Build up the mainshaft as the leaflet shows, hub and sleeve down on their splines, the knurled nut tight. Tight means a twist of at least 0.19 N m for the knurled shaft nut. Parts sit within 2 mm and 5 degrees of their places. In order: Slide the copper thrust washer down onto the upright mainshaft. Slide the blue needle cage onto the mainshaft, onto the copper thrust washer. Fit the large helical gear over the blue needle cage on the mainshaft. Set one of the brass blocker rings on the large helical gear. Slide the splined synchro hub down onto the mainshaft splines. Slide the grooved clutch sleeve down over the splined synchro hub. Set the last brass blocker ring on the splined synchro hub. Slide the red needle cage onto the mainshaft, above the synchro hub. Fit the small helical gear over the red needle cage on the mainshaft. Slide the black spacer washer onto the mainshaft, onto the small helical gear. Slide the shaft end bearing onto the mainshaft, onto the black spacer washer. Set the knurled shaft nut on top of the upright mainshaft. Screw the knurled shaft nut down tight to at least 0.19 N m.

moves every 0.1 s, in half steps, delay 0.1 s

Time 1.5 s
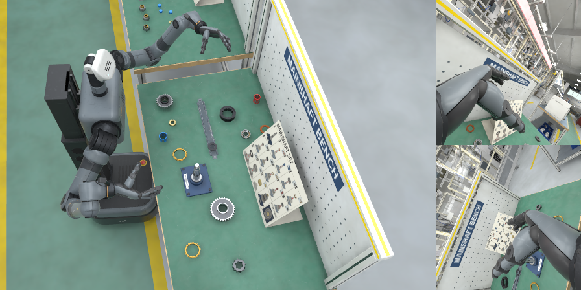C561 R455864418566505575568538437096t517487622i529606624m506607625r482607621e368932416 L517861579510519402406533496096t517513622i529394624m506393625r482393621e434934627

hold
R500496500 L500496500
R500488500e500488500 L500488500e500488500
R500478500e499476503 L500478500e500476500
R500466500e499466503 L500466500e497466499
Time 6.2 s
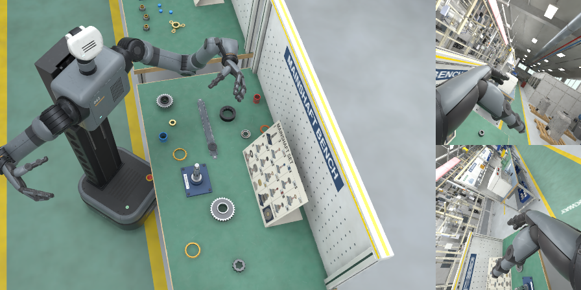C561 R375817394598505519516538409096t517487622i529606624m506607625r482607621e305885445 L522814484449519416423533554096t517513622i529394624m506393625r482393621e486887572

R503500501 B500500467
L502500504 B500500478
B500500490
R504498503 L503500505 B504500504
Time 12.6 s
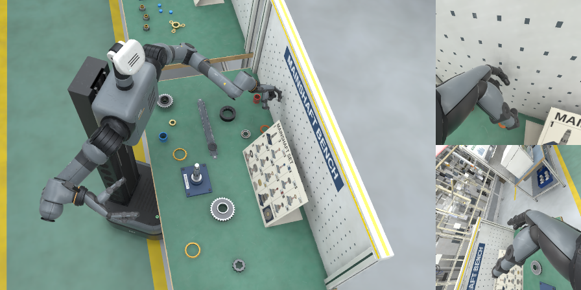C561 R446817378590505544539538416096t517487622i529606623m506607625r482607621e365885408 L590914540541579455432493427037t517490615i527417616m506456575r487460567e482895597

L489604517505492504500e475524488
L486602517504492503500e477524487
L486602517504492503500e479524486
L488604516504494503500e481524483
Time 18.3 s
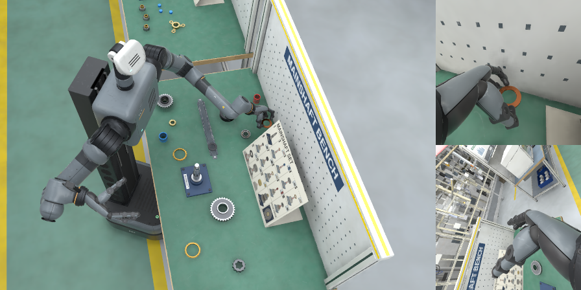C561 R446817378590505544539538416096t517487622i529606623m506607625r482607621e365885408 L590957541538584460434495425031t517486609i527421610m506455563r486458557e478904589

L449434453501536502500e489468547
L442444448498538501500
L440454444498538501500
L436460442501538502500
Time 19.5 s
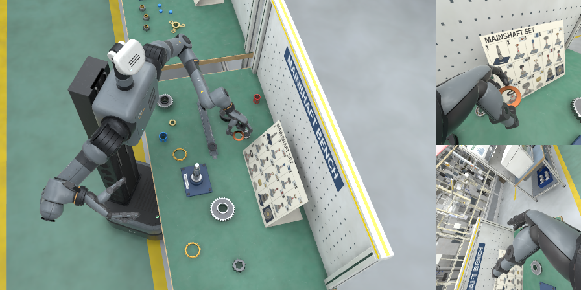C561 R446817378590505544539538416096t517487622i529606623m506607625r482607621e365885408 L548930504495585447400494499031t517486609i527421610m506455563r486458557e476889606

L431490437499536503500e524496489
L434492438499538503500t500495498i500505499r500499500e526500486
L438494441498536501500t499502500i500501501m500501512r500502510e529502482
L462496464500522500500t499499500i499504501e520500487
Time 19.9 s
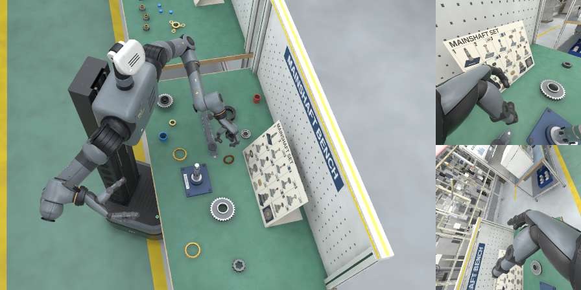C561 R446817378590505544539538416096t517487622i529606623m506607625r482607621e365885408 L532928490480585451404493527019t518478608i526429608m506455563r486457556e481888604

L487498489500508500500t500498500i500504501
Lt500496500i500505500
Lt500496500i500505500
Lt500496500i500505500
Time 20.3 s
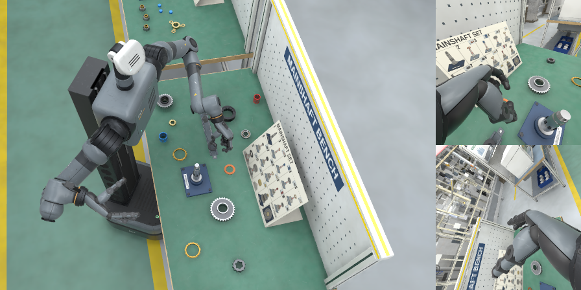C561 R446817378590505544539538416096t517487622i529606623m506607625r482607621e365885408 L527927485475585453407493536015t517476608i526434609m506456575r487460566e484888602

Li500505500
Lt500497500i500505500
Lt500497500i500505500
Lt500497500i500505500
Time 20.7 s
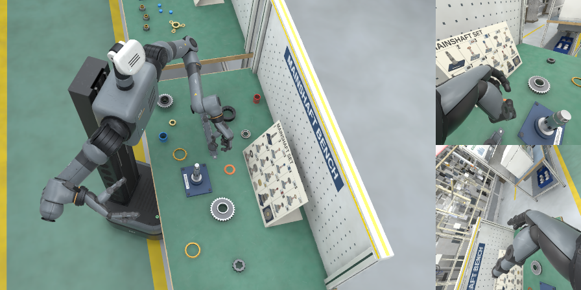C561 R446817378590505544539538416096t517487622i529606623m506607625r482607621e365885408 L527927485475585453407493536007t518472608i525440609m506456575r487460566e484888602

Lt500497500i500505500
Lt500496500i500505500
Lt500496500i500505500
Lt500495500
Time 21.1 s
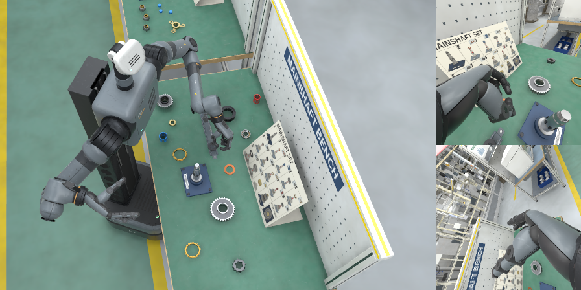C561 R446817378590505544539538416096t517487622i529606623m506607625r482607621e365885408 L527927485475585453407493536000t518468608i524447609m506456575r487460566e484888602

L503508501500498500500t500503500i501489500
L509522504500494500500t500510500i502483500
L517540507500486500500t500515501i502480500
L523556508500478500500t500516501i502482501
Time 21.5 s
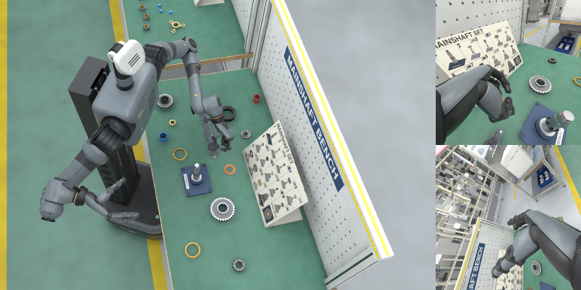C561 R446817378590505544539538416096t517487622i529606623m506607625r482607621e365885408 L528930485476585452406493534005t518469608i525439609m506456575r487460566e483889602

L525564509499472498500t500514506i501484507
L525564509499468498500t500511505i501490506
L525560509499466498500
L525560509499466498500t500503501
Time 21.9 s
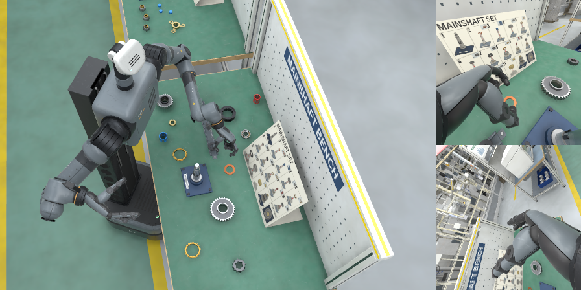C561 R446817378590505544539538416096t517487622i529606623m506607625r482607621e365885408 L534943487486584448401494515034t517487613i527418615m506456575r487460566e474899597

L525562509499468498500e462540464
L525564509499470498500
L523558508500476500500
L517542507500484500500
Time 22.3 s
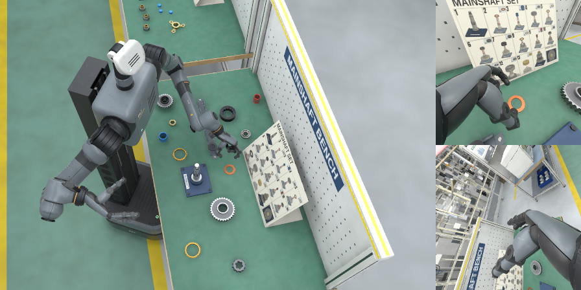C561 R446817378590505544539538416096t517487622i529606623m506607625r482607621e365885408 L540956489500584446401494492037t517490614i527417616m506456575r487460566e466908589

L511524503
hold
hold
hold
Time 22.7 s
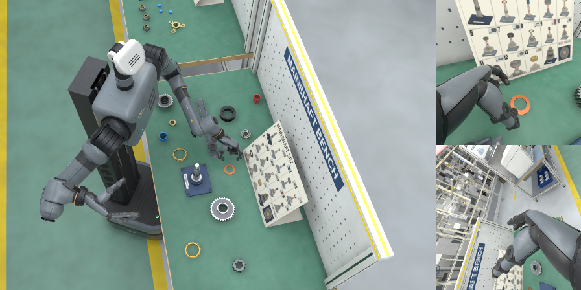C561 R446817378590505544539538416096t517487622i529606623m506607625r482607621e365885408 L543963490504584446401494485037t517490614i527417616m506456575r487460566e464911585

hold
L500500500
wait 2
L500508484
L500518466
L499534462
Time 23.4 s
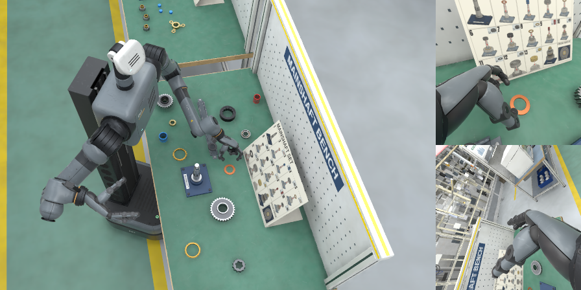C561 R446817378590505544539538416096t517487622i529606623m506607625r482607621e365885408 L543963489504584446401494485037t517490614i527417616m506456575r487460566e464912584

L499544464e502516462
L498544480e499510473
L500538496e496506484
L498528501e495504491
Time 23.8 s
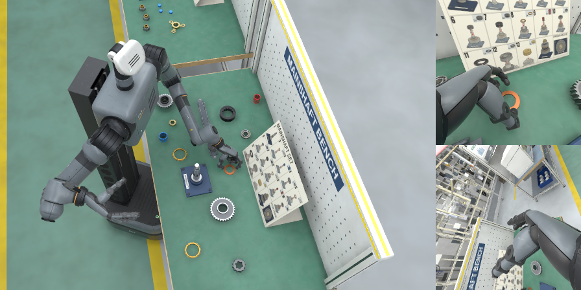C561 R446817378590505544539538416096t517487622i529606623m506607625r482607621e365885408 L543972481503584446401494485037t517490614i527417616m506456575r487460566e464915576

L498520501e497504495
Le498502496
L500506500500498500500
Lt499500501
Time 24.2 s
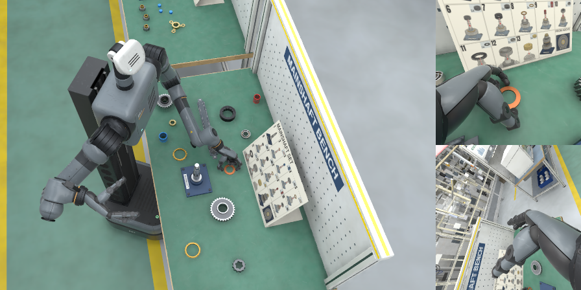C561 R446817378590505544539538416096t517487622i529606623m506607625r482607621e365885408 L542976482504584445401494485037t518490614i527417615m506456575r487460566e464916575

hold
Lt499497496i500502496
Lt499495494i500505493
L501506502t499495495i500505495
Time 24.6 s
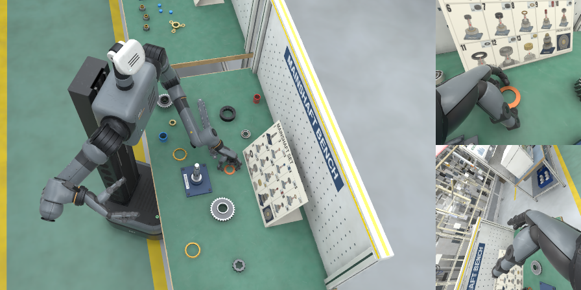C561 R446817378590505544539538416096t517487622i529606623m506607625r482607621e365885408 L542976482504584445401494484035t518489612i527419613m506456575r487460566e463916575

Lt500495498i500505498
Lt500499500i500502500
Lt501497500i500505499m500501499r500500499
L500500500t501494499i500507498m500500497r500500497
L500494500i499508498
